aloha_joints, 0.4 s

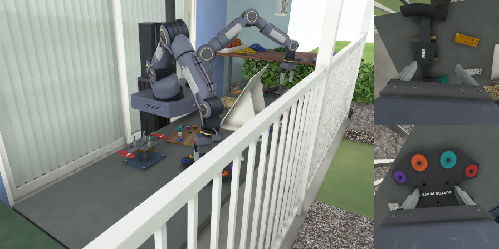R joints 25 48 -7 81 -19 43 26, 493 -436 35, 0 0 -100, -66 -75 0, 88. L joints 40 39 -3 68 -14 60 -49, 442 579 132, 0 0 -100, -21 -98 0, 100. Torso joints 536. Base. Camera 977 -1259 597, -53 75 -39, 81 58 0
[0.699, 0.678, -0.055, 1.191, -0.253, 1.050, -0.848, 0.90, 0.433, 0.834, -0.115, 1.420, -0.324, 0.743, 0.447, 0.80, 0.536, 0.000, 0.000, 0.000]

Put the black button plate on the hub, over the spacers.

[0.699, 0.678, -0.055, 1.191, -0.253, 1.049, -0.848, 0.90, 0.429, 0.821, -0.115, 1.421, -0.323, 0.757, 0.446, 0.71, 0.536, 0.000, 0.000, 0.001]
